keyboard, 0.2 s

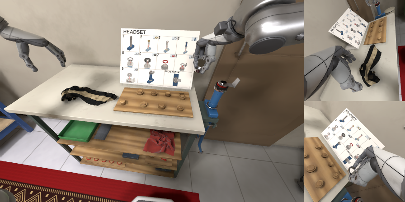R 187 205 424, -2 100 6, -27 -6 96, 16, tips 15 28 134, 16 72 135, 7 48 68, -11 47 60. L -434 214 457, 0 100 0, -82 0 -57, 81, tips 11 -2 134, 25 -100 136, 7 -100 135, -11 -100 131. Base. Head 5 42. Camera 390, 0 67 74, 100 0 0

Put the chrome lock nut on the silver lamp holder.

R> d43 r10 s18 x15 L> x1
